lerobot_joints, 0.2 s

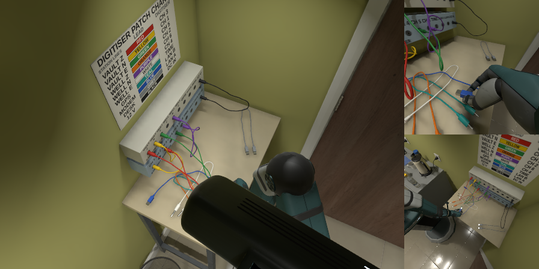R joints -48 39 137 -38 57, 340 368 909, -18 56 -81, 98 9 -15, 1, tips 16 36 124, 16 58 125, 7 45 63. Torso joints 713. Base. Camera -107 192 2004, 49 29 -82, 46 -89 -4
{"j1.pos": -48.1, "j2.pos": 38.9, "j3.pos": 136.7, "j4.pos": -38.1, "j5.pos": 57.5, "grip.pos": 1, "thumb_x.pos": 16.1, "thumb_y.pos": 35.7, "thumb_z.pos": 123.7, "index_x.pos": 16.4, "index_y.pos": 58.0, "index_z.pos": 125.3, "middle_x.pos": 6.6, "middle_y.pos": 45.0, "middle_z.pos": 62.5, "t1.pos": 712.6, "forward.pos": 0.0, "left.pos": 0.0, "turn_left.pos": 0.0}

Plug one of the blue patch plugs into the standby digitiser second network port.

{"j1.pos": -43.4, "j2.pos": 40.3, "j3.pos": 132.0, "j4.pos": -36.4, "j5.pos": 56.9, "grip.pos": 0, "thumb_x.pos": 19.3, "thumb_y.pos": 63.8, "thumb_z.pos": 110.8, "index_x.pos": 21.4, "index_y.pos": 28.9, "index_z.pos": 110.2, "middle_x.pos": 6.6, "middle_y.pos": 45.0, "middle_z.pos": 62.4, "t1.pos": 712.6, "forward.pos": 0.0, "left.pos": 0.0, "turn_left.pos": 0.0}
